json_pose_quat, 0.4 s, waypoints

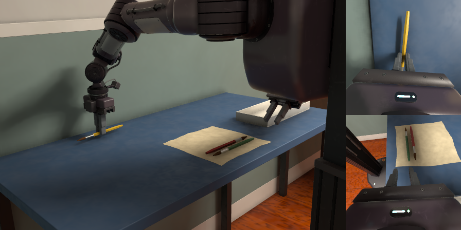R 349 -170 61, -20 74 -64, 97 26 1, 30. L 654 326 27, 4 1 -100, -92 -38 -4, 10. Base. Camera -559 659 434, 86 -43 -28, -46 -89 -3
{"right": {"position": [0.349, -0.170, 0.061], "rotation": [0.334, -0.550, -0.721, -0.259], "gripper": 0.030}, "left": {"position": [0.654, 0.326, 0.027], "rotation": [0.014, -0.830, 0.557, -0.012], "gripper": 0.010}, "base": [0.000, 0.000, 0.000]}

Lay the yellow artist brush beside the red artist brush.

{"right": {"position": [0.348, -0.170, 0.062], "rotation": [0.333, -0.550, -0.721, -0.259]}, "left": {"position": [0.604, 0.274, 0.057], "rotation": [0.013, -0.830, 0.557, -0.012], "gripper": 0.007}, "base": [0.000, -0.001, 0.000]}
